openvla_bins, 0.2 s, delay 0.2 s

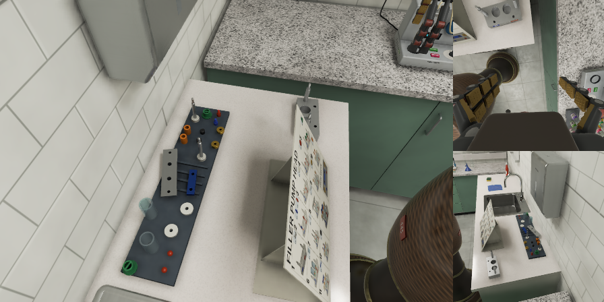R 517 -311 803, 1 59 80, 33 -76 56, 132. Base. Camera 779, -1 -59 -81

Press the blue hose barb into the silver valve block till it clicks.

128 129 127 128 128 128 255 137 106 128
